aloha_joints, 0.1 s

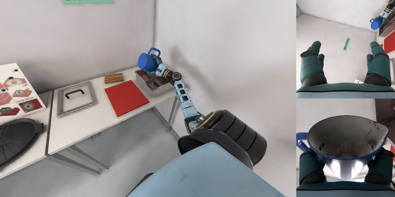R joints 11 30 27 84 100 -34 136, 616 -509 197, 98 11 14, 8 46 -88, 101, tips 18 -57 131, 19 60 130, -19 59 131, -19 -56 132. L joints 24 34 25 128 112 -65 -8, 411 203 455, 42 -88 22, -9 -28 -95, 112, tips 19 66 131, 19 -66 131, -19 -66 131, -19 66 131. Torso joints 683. Base. Camera 114 -54 534, 52 -45 -72, -65 -76 0
[0.424, 0.600, 0.434, 2.229, 1.951, -1.134, -0.136, 1.00, 0.019, 0.066, 0.131, 0.019, -0.066, 0.131, -0.019, -0.066, 0.131, -0.019, 0.066, 0.131, 0.190, 0.517, 0.479, 1.473, 1.742, -0.602, 2.377, 0.90, 0.018, -0.057, 0.131, 0.019, 0.060, 0.130, -0.019, 0.059, 0.131, -0.019, -0.056, 0.132, 0.683, 0.000, 0.000, 0.000]

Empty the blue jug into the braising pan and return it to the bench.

[0.423, 0.600, 0.435, 2.229, 1.952, -1.135, -0.136, 1.00, 0.019, 0.066, 0.131, 0.019, -0.066, 0.131, -0.019, -0.066, 0.131, -0.019, 0.066, 0.131, 0.189, 0.517, 0.479, 1.475, 1.741, -0.601, 2.380, 0.77, 0.018, -0.029, 0.133, 0.019, 0.012, 0.129, -0.019, 0.013, 0.129, -0.019, -0.011, 0.128, 0.683, 0.000, 0.000, 0.000]
